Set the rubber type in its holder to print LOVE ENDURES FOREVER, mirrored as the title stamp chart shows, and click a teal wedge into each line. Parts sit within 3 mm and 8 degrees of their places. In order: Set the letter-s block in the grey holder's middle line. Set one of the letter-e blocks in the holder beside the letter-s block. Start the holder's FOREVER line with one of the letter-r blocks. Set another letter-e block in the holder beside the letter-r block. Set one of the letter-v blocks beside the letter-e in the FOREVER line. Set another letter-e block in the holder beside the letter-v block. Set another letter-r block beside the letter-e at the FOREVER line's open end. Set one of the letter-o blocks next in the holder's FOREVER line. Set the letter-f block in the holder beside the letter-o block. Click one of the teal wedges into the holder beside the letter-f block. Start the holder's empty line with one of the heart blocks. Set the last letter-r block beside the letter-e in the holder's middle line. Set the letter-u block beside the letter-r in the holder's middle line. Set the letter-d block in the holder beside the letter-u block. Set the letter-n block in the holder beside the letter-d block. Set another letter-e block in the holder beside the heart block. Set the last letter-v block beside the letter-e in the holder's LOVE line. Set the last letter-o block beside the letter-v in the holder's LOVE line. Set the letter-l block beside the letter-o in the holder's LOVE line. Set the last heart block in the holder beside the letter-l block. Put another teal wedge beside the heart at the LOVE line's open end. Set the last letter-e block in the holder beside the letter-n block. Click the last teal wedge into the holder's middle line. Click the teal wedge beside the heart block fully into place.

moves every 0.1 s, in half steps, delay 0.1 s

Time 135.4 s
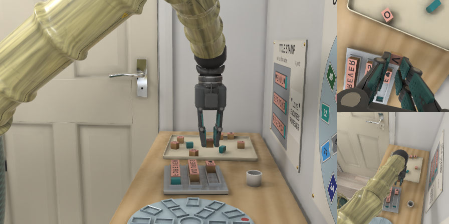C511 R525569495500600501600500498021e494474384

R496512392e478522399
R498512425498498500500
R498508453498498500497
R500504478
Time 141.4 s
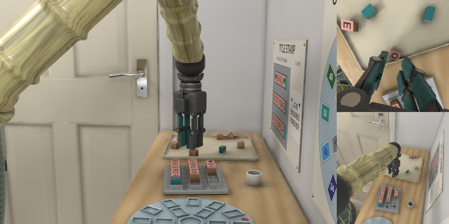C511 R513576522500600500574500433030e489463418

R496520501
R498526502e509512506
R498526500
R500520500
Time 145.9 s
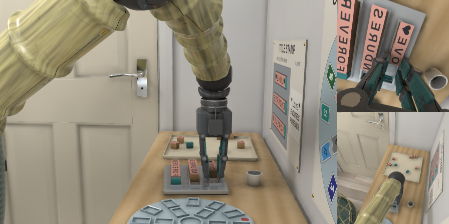C511 R525580474500600499600500501036e491480367

hold
hold
hold
R500494500
R498484500e497502493
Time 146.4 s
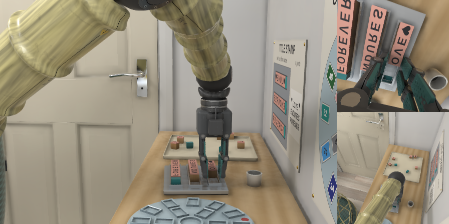C511 R525580474500600499600500501028e491480367

R499472504e497498495
R502462511
R505460531500502500500
R509466556
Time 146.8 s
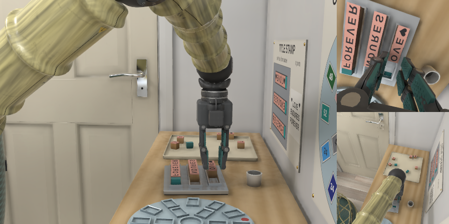C511 R525573477500600499600500500028e490478369

R514478586500504500500e519480582
R520492611500506500500e529486608
R523500630500508500500e529490629
R524500638500508498500e526496634
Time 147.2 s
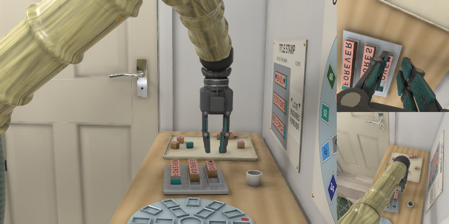C511 R529570499499600499600501496028e495474391

R523500640502508498500e522504634
R523500640502508498500e518510633
R523502640502508498500e512516634
R524502638502506498500e506522631
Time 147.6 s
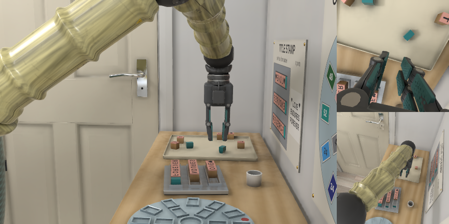C511 R534570529499600499600501490028e499476420

R524502638502506498500e502530632
R525508640502508498500e500540634
R523518632502508498500e497546625
R520524613502506498500e494548608
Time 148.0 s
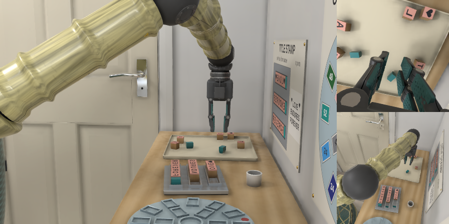C511 R539572558499600499599501485028e499484449

R514522584502504498500e494542584
R511518557503504496500e495530554
R507512530
R502504511
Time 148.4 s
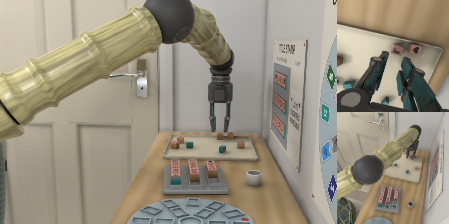C511 R541576572499600500599500483028e498492462

hold
hold
R500510500500498500500
R500520500
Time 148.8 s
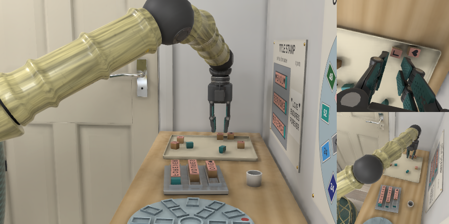C511 R541577572500600500599500483028e498492462

R500528500
R500526498
R500518498
R500508498500500500491
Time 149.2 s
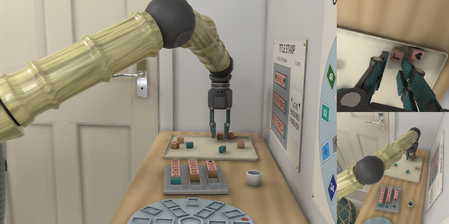C511 R541582572500600500599500484028e499494463

R500504502
hold
R500500502500500500496
R498498500
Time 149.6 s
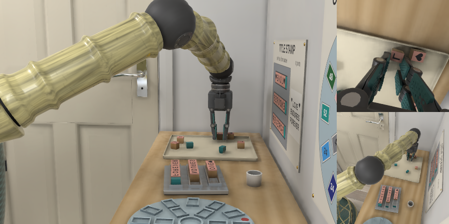C511 R541582572500600500599500484021e499494463

R498486500
R500470500
R500454498
R497446491e494478487
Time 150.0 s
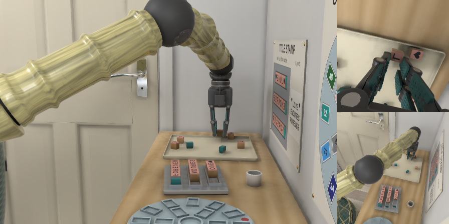C511 R541577572500600500599500484021e498491462

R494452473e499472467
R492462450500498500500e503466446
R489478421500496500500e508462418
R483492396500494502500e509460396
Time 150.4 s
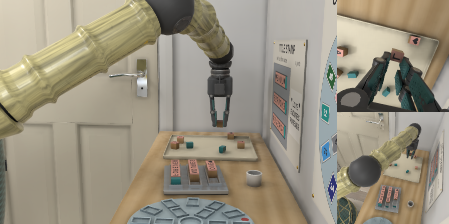C511 R539569561501600500599499485021e498484451

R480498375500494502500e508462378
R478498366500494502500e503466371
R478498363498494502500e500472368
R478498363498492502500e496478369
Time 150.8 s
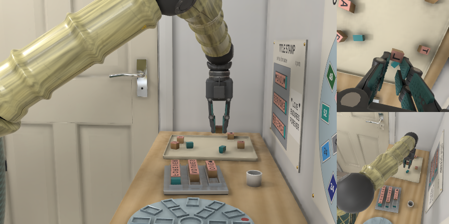C511 R535569534501600501599500490022e499476424

R479500361498492502500e490484366
R477500360498494502500e484492366
R477500360498494502500e480498365
R478500363498494502500e476504366
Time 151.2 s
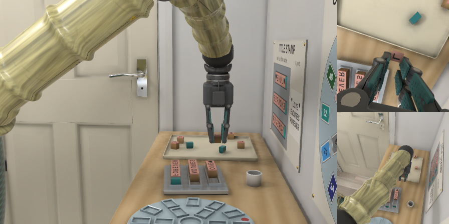C511 R530569504501600501600499495021e496474394

R478502365498494502500e472512367
R480506367498494502500e469520371
R483510386498494502500e472524390
R485512408498496502500e474526411
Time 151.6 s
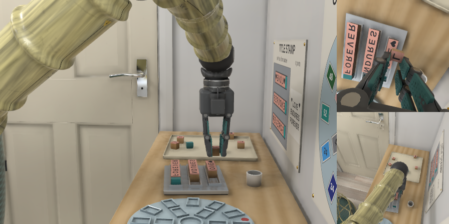C511 R526570476500600501600500499021e490478366

R490510438
R494508461498498502500
R497504481
hold
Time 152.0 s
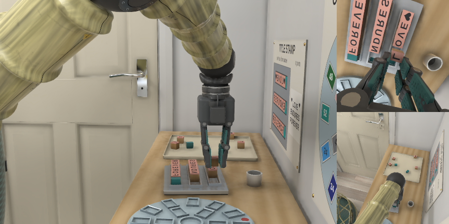C511 R525572466499600500600501501021e487481357

hold
hold
hold
R500512502
R500524502498500500500
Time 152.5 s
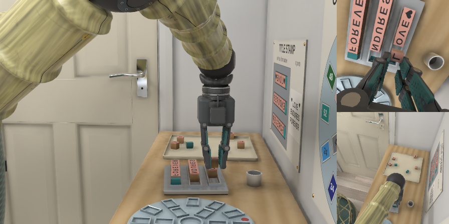C511 R525572466499600500600501501021e487481357

R500528502
R499524504
R499520506
R499516508
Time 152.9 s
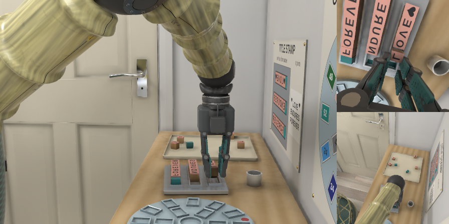C511 R525578467499600499600501501021e489482360

R499512506
R499510504
R500506502
hold
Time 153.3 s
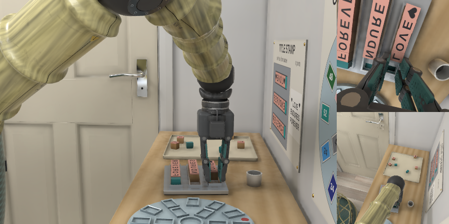C511 R525580468499600499600501501021e489482361

hold
R500500502500500498514
R500500502500500498509
hold
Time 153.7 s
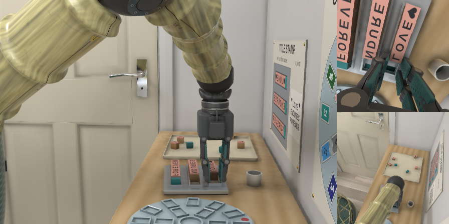C511 R525580468500600499600500501035e489482361

hold
R498494500e503506494
R498484500
R502472502
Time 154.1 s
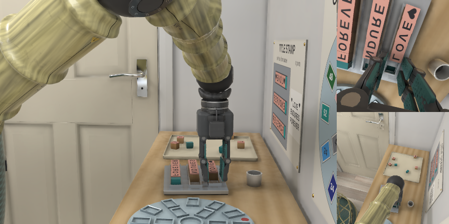C511 R525579468500600499600500501030e489482360

R503460509
R506458527
R512466551500502500500
R519480578e522480577
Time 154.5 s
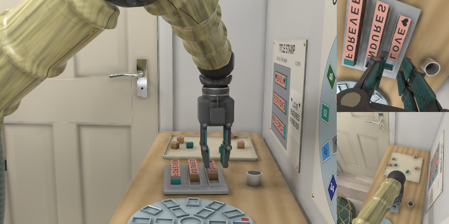C511 R526571473500600499600500501030e489478365

R528492602500502500500e532486601
R531500619500502500500e537490620
R533500631500504500500e535492632
R534500635e530500633
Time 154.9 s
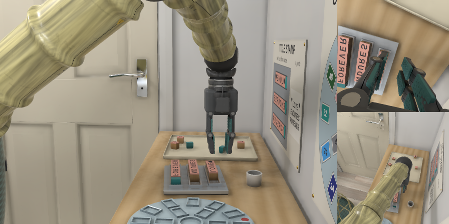C511 R533570498499600499600501499030e496476390

R533500639e526508634
R534502637502502498500e521514631
R534500635e517520631
R534500635502502498500e511528630
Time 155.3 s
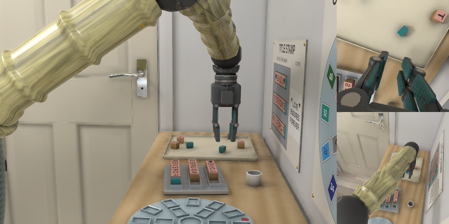C511 R540570527499600499600501497030e501478419

R536500636502502498500e506536633
R536504636502502498500e502542632
R534508634502502498500e498550633
R530518621e492554622
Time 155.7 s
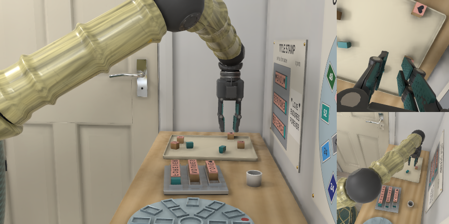C511 R547571556498600499600501496030e502488448

R528524602501502496500e490558606
R520522576
R512518547502502498500
R508510526
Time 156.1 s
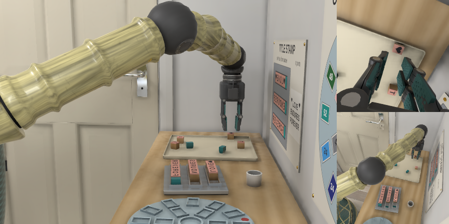C511 R551575573499600499600501495030e500498467

R505504509
hold
R500500498500500498500
hold
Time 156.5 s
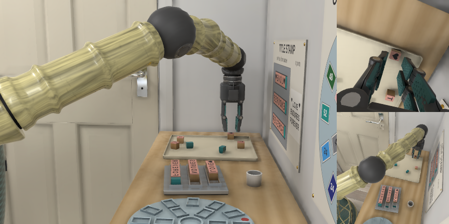C511 R551576575500600500600500495030e499499468

R500506500500502500500
R500514498500506500500
R500524498
R500526498
